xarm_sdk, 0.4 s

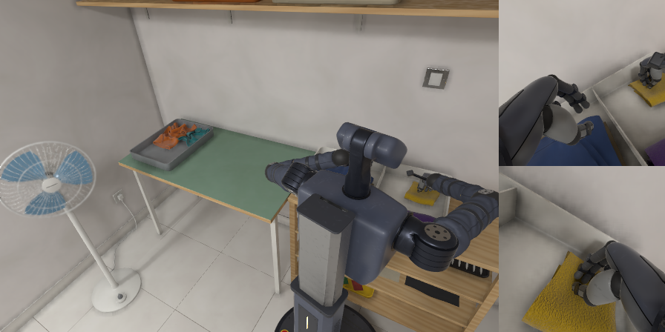R 711 -9 794, 13 21 -97, 96 22 18, 4, tips 16 38 124, 21 57 125, 4 57 125, -13 53 121, -28 55 109. L 507 180 962, 39 -19 -90, -92 -13 -37, 21, tips 15 -29 124, 24 -65 125, 6 -65 125, -10 -41 66, -22 -39 59. Base. Camera -623 -315 1880, 52 61 -60, 71 -70 -9
right.set_servo_cartesian([711.4, -8.7, 794.3, 169.7, -10.2, 104.6])
right.set_gripper_position(37)
right.move_thumb(16.0, 37.9, 123.6)
right.move_index(20.6, 57.2, 125.1)
right.move_middle(4.0, 56.8, 124.8)
right.move_ring(-12.6, 53.0, 121.3)
right.move_little(-27.8, 54.7, 109.0)
left.set_servo_cartesian([507.2, 180.3, 962.1, -157.8, -13.1, -87.1])
left.set_gripper_position(182)
left.move_thumb(15.1, -29.2, 124.0)
left.move_index(23.6, -64.9, 125.3)
left.move_middle(6.4, -64.6, 125.1)
left.move_ring(-10.1, -40.7, 65.7)
left.move_little(-21.6, -38.8, 59.2)
base.move(0.0, 0.0, 0.0)

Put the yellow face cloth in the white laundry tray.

right.set_servo_cartesian([716.6, -22.0, 794.1, 169.7, -10.2, 105.5])
right.set_gripper_position(55)
right.move_thumb(15.6, 36.1, 124.1)
right.move_index(20.6, 57.4, 125.1)
right.move_middle(4.0, 57.9, 125.4)
right.move_little(-27.8, 54.5, 109.0)
left.set_servo_cartesian([507.3, 180.1, 962.1, -157.8, -13.1, -87.1])
left.set_gripper_position(184)
left.move_thumb(15.2, -29.0, 124.0)
left.move_index(23.6, -64.5, 125.3)
left.move_middle(6.4, -64.1, 125.1)
left.move_ring(-9.9, -40.7, 65.4)
left.move_little(-21.4, -38.8, 59.2)
